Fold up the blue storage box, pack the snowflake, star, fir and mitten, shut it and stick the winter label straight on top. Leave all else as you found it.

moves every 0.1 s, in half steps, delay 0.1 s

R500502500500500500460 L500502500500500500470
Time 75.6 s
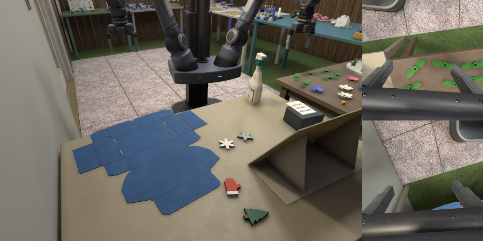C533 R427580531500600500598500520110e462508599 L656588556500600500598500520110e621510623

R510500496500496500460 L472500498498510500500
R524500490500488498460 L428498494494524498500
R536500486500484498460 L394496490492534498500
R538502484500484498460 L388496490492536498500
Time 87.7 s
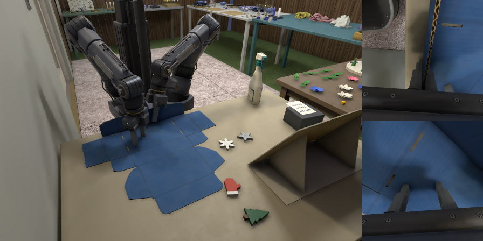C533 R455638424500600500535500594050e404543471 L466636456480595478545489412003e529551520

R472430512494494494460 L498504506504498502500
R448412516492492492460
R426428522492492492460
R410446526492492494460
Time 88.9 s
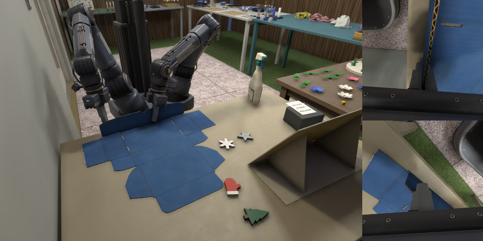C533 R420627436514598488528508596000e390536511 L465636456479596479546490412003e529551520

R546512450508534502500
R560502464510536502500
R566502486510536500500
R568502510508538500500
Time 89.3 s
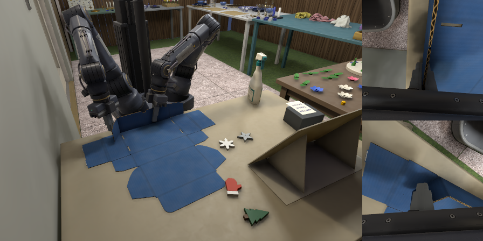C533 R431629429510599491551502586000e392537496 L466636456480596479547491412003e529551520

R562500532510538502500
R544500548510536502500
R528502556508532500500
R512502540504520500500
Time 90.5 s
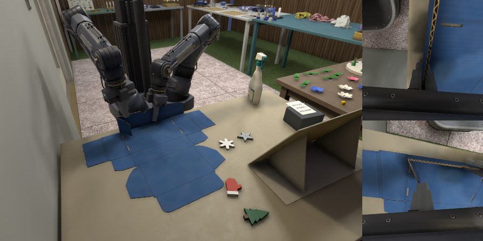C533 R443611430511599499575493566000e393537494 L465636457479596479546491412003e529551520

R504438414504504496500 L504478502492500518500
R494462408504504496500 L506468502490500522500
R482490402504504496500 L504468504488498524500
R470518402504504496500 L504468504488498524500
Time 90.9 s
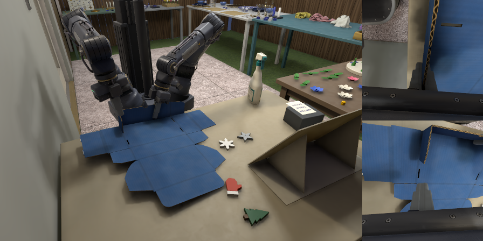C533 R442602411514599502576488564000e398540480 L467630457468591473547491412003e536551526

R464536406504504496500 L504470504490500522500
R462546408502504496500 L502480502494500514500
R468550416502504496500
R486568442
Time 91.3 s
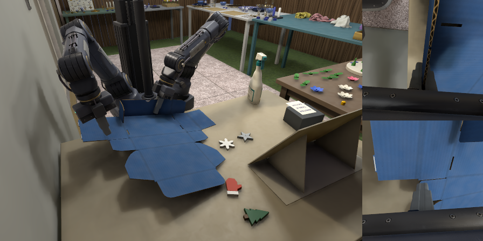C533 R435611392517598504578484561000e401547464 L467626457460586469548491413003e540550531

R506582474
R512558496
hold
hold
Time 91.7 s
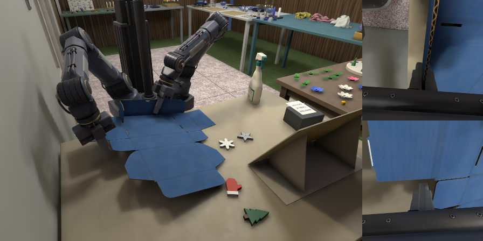C533 R436622389517598504578484561000e402550459 L467626457460586469548491413003e540550531

hold
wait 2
L498504502
R500502504
hold
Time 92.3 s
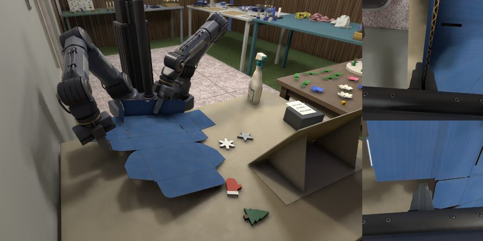C533 R436622389517598504578484561000e402550460 L467626457460586469548491413003e540550531

R500500502
hold
R502494502
R516468510
R534440520
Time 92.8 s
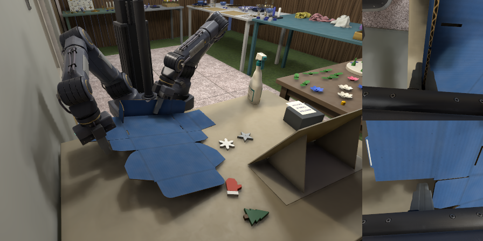C533 R436621389517598504578484561000e402550460 L467626457460586469548491413003e540550531

R552434530e506486516
R566446540
R574474544496500508500
R578498544492500518500
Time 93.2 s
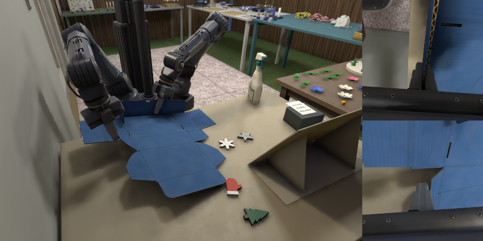C533 R447609395516599504578485561000e405546464 L467626457461587470549491413003e540550531

R570526542488500524500
R558546538486500526500 L496500500498502506500
R540556530486500524500
R528558522488498520500
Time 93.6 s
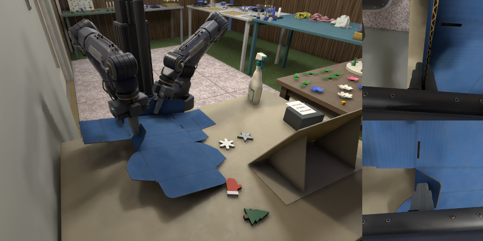C533 R461615403499600495579504561000e412545465 L467626457460586469548491413003e540550531

R512538512494500512500
R504514504498500504500
hold
R500502500
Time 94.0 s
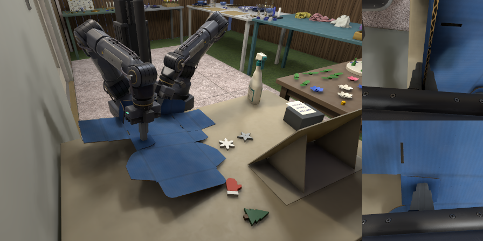C533 R463621405491599491578513561000e415545464 L467626457460586469549491413003e540550531

R498496504498498500500
R492468524492490498500
R480438544484482494500
R448440544478478492500
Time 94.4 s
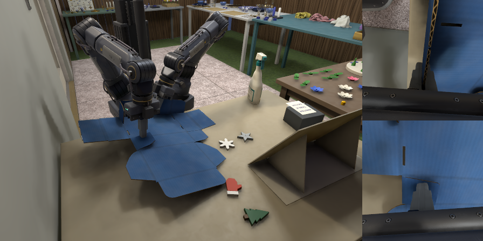C533 R462615409494599485574515565000e410542471 L467626457460586469549491413003e540550531

R418464534478476494500 L498502502
R402482526480476494500
R398486528482476494500
R400490534482478494500
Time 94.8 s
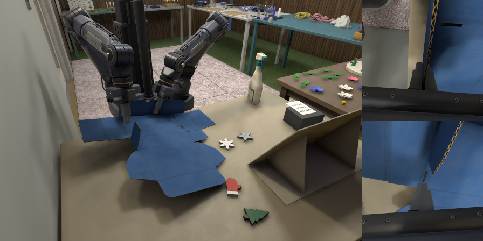C533 R443609416502595469563522574000e393537493 L467626457460586469548491413003e540550531

R406492542482480494500
R404492546480478494500
R404492546480478496500
R406498544480478496500
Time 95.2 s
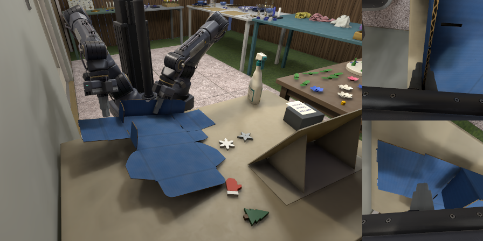C533 R423607425512590457552531580000e383539519 L467626457459586469548491413003e540550531

R410508542482478494500
R430540528484480494500
R458572504488486498500
R488588476494492500500
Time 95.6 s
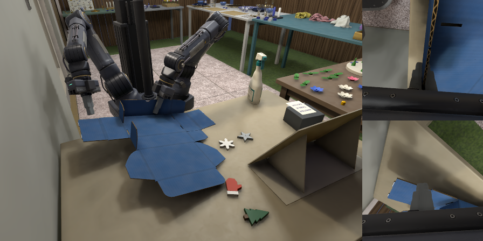C533 R409615430522583449542539582000e376546533 L467626457459586469548491413003e540550531

R512578458
R524518472
R530458498
R536424520
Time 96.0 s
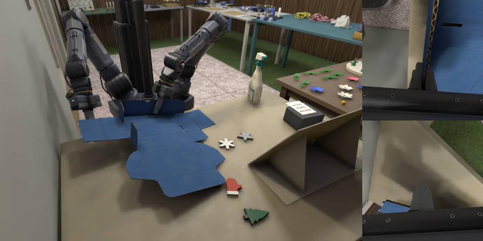C533 R412620425522583449541539582000e378543525 L467626457459586469549491413003e540550531

R546428528
R558442534
R568452538
R574466542
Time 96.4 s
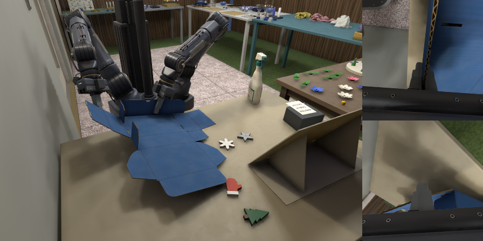C533 R423607432522583448541540582000e377545531 L467626457460586468549491413003e540550531

R570478540
R546490528
R520496512
hold
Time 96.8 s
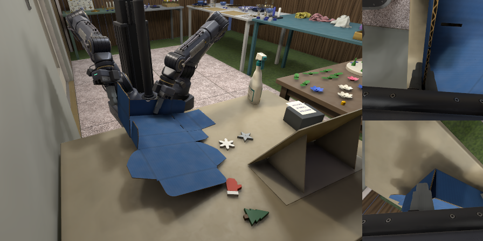C533 R433604437521583449541540582000e378545532 L467626457459585468549491413003e541550531

R502500500
hold
R500498502500496500500
R494488516504484502500
R486476532510472504500
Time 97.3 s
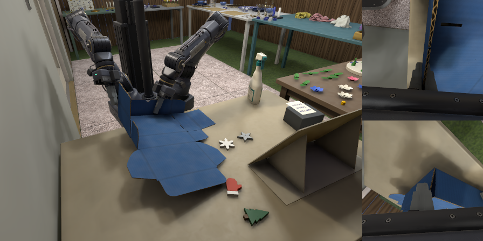C533 R433603437523583450539540583000e377545532 L467626457459586468549491413003e541550531

R484472538514466506500
R488476536516464508530 L498504500500500500500
R498490530514464508500 L498514498504502494500
R508506524514464508500 L498526498508504486500
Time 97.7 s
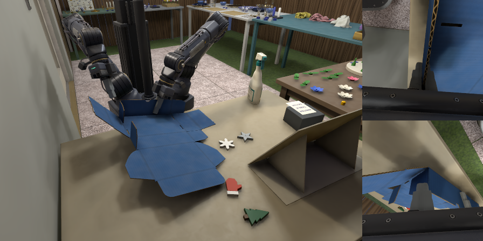C533 R430598445529589464516532593000e371548531 L467627458460586469548491413003e539550530

R520522516514464508500 L498532496510506482500
R530534510516464508500 L498532498510506482500
R536540508516464506500 L498532498510506482500
R536540506514464506500 L498532498510506482500
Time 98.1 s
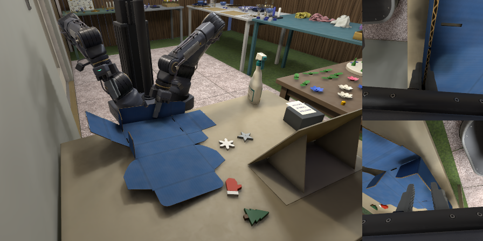C533 R435603448532593482490522597030e373545521 L467633457473593477544491411003e533551523

R536542506514464506500 L498522498506504490500
R536544506514466506500 L498508500502502498500
R534556508510472506500
R534572506506480504500
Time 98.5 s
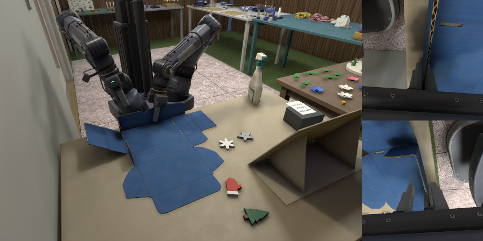C533 R443612449530595500465511593030e380540508 L466636456478596480542490410003e530552520

R534588506504490502500
R532600506
R524586504
R518564504
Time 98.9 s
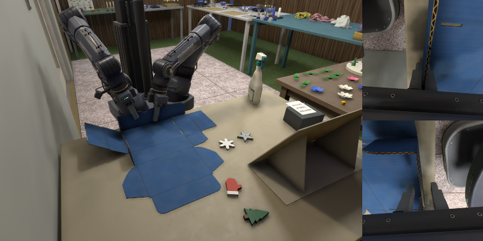C533 R449630450528596505458508590030e389537498 L466636456478596480542490410003e530552520

R508534502
R502512502
hold
R500500500500500500470 L500502502502500500521
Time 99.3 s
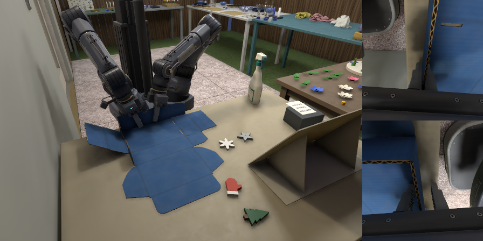C533 R451637450528596504458508591030e391537496 L466636457478596480542490410003e530552520

hold
hold
hold
hold
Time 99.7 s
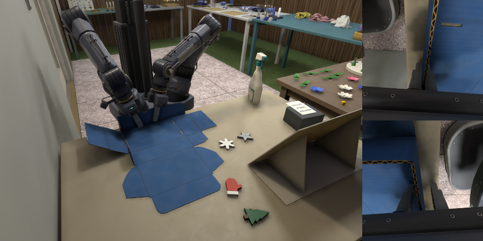C533 R451636450528596504458508591015e391537496 L466636457478596480542491410015e530552520

L500502500
hold
hold
R500502502500500500500
hold
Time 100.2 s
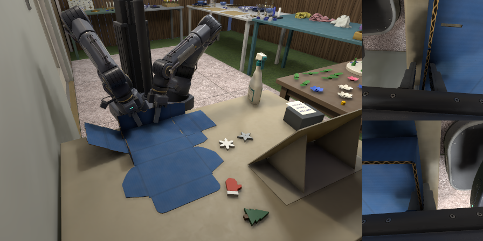C533 R451636450529596504458509591003e391537496 L466636457478596481542491410024e530552520

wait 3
R500502502
hold
hold
L508460508502486498500
L516420516502470496500
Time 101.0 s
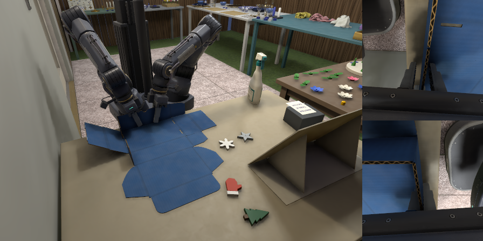C533 R451637450529596503458509590003e391537496 L467634457480596481545492411024e530551521

R500502502 L522404524502464496500
L528422528504462496477
L544450540504462496500
L562480554504464496500
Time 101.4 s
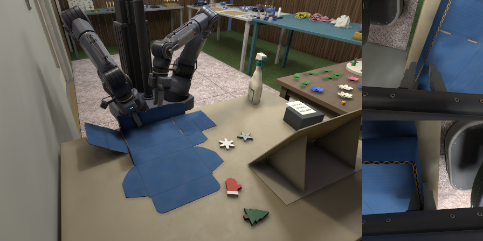C533 R451637450529596503458509590003e391537496 L473617463488597478567491426024e528543535

L574500564504464496500
L572514562504462494500
L558540546504462494500
L542562524504462496500
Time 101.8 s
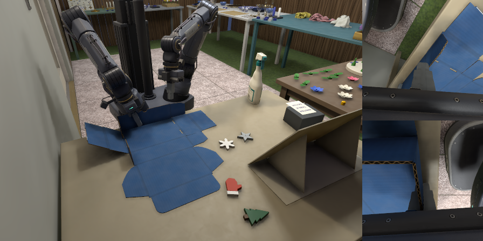C533 R451637450529596503458509590003e391537496 L488620474497598478584490447000e530539549

L534560496506464500500
L532540470506464502500e508514454
L524520448506464504500
L512508436506464506500
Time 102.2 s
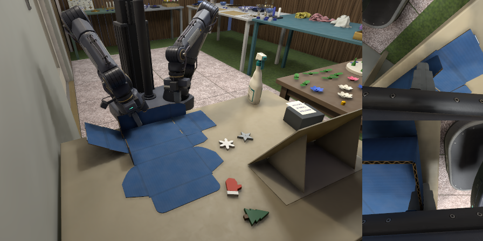C533 R451637450529596503459509591003e391537496 L494629469501598482595493470000e530541542

L494502432506464508500
L474500438506464508500
L452500452506464508500
L438500472506464506500
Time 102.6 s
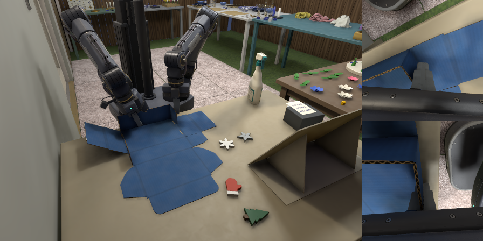C533 R451637449529596503459509591003e391537496 L489629457500599488600499495000e526545528

L434500494506464506500
L440500510504468506500
L464500512502482504500
L486502508
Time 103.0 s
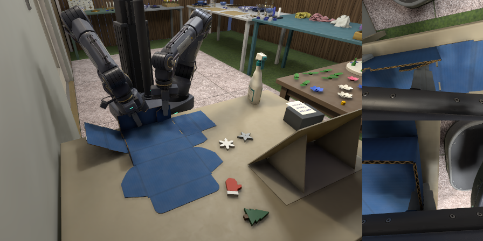C533 R451637450529596503459509591003e391537496 L478628457499600491599503517000e519545524

L500504502500500502500
L500502502
L502496500
L506462490500498502500
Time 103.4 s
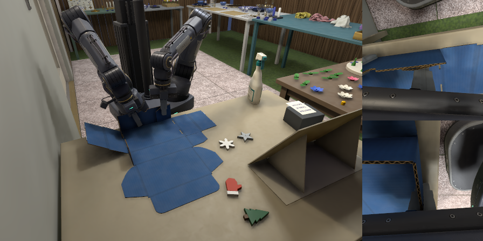C533 R451637450529596503459509591003e391537496 L478628457498600491598503517000e520545524

L514424478500496504500
L530414464498496506500
R500500500 L550426454498498506500
R500494500506498492500 L566442448500498506500
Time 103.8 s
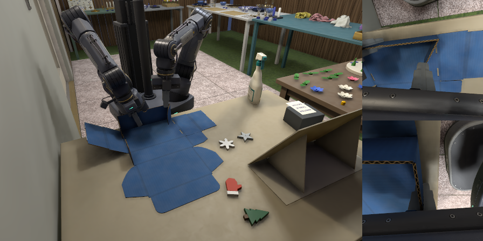C533 R451637450529596503458509591003e391537496 L484612450494599491598507520000e522545525

R498484500510498482500 L574452448500496506500
R496480500512500478500 L584476452498496506500
R496480500512500478500 L590502462498496506500
R496480500512500478500 L596524468498496504500
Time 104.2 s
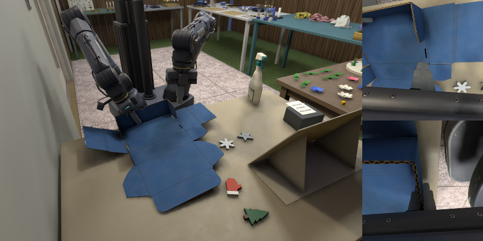C533 R450633449541591510459509591003e390537498 L500607440490599490597512522000e526549521

R498482500510500480500 L594538474498496504500
R498488500506502486500 L592544478498496504500
L586550480500496506500
L552566478e534536480
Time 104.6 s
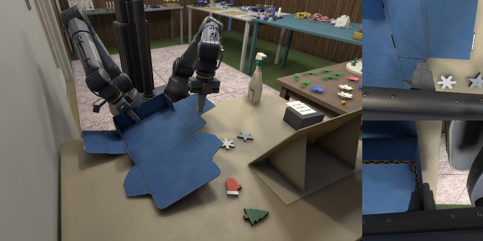C533 R450630449550585513460510591003e389537499 L519615435487599489596516525000e534555519

L516582480
L496558488498500500500
R500502502502500500500 L498522496
hold
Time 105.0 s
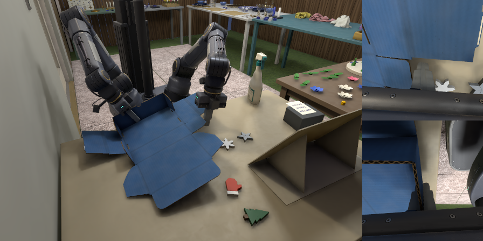C533 R450630449550586513460510591003e389537499 L521626432486598489595517525000e537559516

hold
R500500502
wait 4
L482466494
L464436484
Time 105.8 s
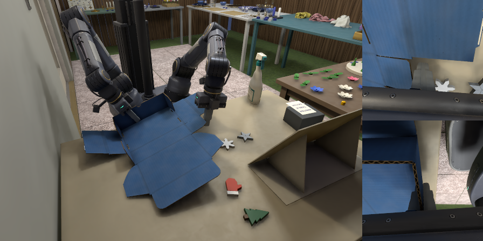C533 R450630449550586513460509591003e389537499 L521626432486598489595516525000e536559515

L444432474
L432452470502500500500
L422474466506500492500
L420498464510500482500
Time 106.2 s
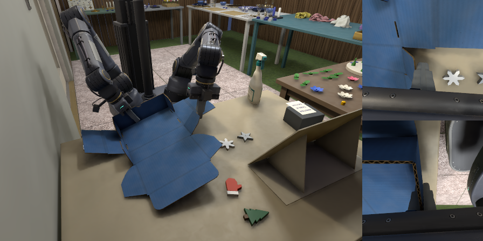C533 R450630449549586513461509591003e389537499 L510613426487599489595516525000e525560508

L426526468512500476500
L434548474512500472500
L452562482512500474500
L466560490510500478500
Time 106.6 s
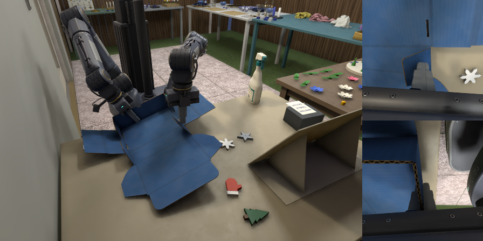C533 R450630449549586513460509591003e389537499 L495619420505600498596496526000e507569496

L484538496506500486500
L494516500
hold
hold
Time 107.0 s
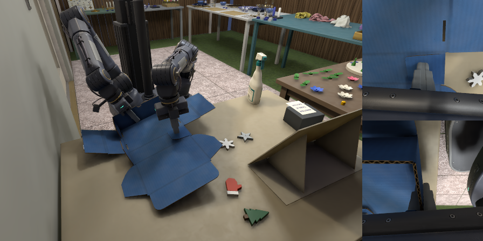C533 R450630449549586513460509591003e389537499 L492625419513599501596487526000e503572494

L486468522492510496500
L476438542486520490500
L492436566482524488500
L518466578484522488500
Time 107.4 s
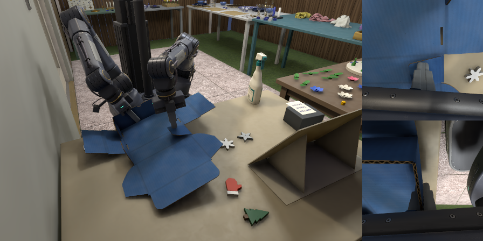C533 R450630449550586513460509591003e389537499 L489617425518598493597484518000e506558505

L534480592484522488500e560416610
L536488600484522488500
L532492602486522488500
L524492604486522488500
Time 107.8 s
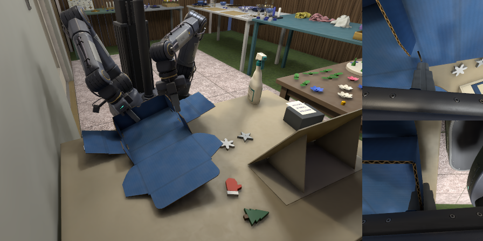C533 R450630449550586513460509591003e389537499 L496613443523595478597477505000e517542529

L520494606486522488500
L518494608486522488500
L518500606486522486500
L518506602484522486500
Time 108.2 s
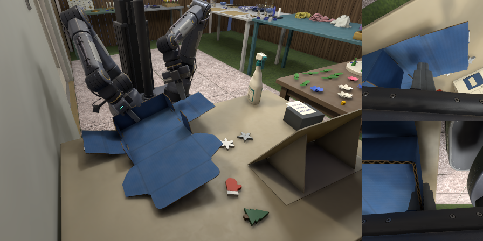C533 R450630449550586513460509591003e389537499 L501611465527589463595469492000e522535555

L520536580486520488500
L522568550490516492500
L526590506496508496500
L530586470
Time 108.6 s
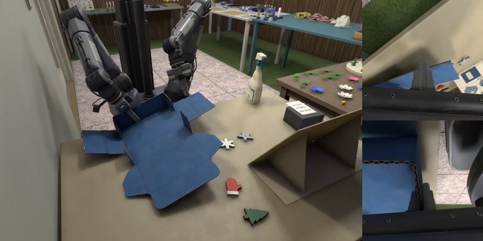C533 R450630449550586513460509591003e389537499 L505620478527583451590461484000e524535565

L514534460
L488466474500500500500
L464428482
L452426480
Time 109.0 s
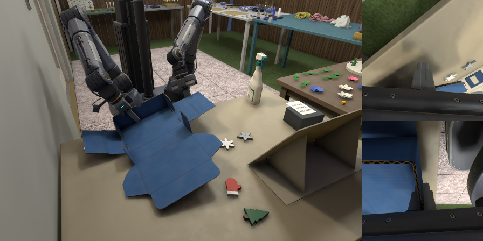C533 R450630449550585513460509591003e389537499 L506622472527583451590460484000e523535560

L444440474
L434450470
L426464466
L422476466
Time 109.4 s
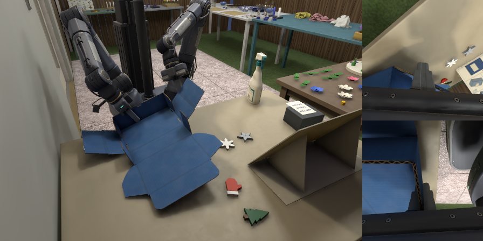C533 R450630449550585513460510591003e389537499 L494610467528583451590460484000e520535554

L444488476
L474496490
hold
L498500500
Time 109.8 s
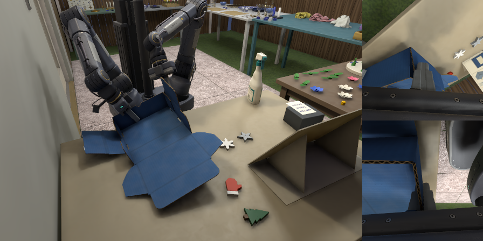C533 R450630449551585514460509591003e389537499 L485608463528583451590460484000e517535548

L498498502500502500500
L488478520506508502500
L476456542514516506540
L478468512518522508540
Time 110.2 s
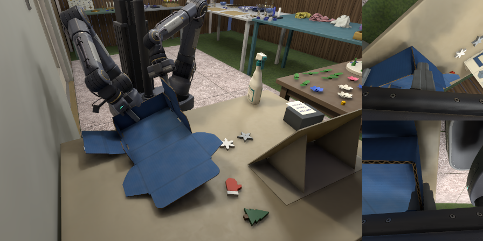C533 R450630449550585513460509591003e389537499 L482603467524585454590463477000e518535552

L494500460522524508540
R502510502502500508500 L516522422522524508540
R504520502500500518500 L536524414522524508540
R504526502498500522500 L548524414520522508540
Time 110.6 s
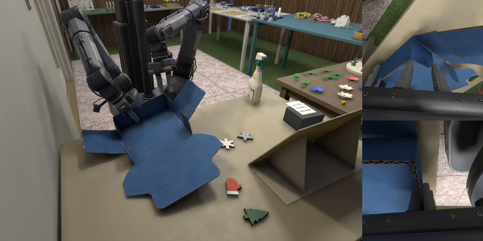C533 R450632449544589513459507591003e390537498 L484604455512593465586473456048e520538540

R504528502498498522500 L550526416520522508529
R504528502498498524500 L548524418520524508500
R504528502498498522500 L548524416520524508500
R504522504500498512500 L548522416520524508500
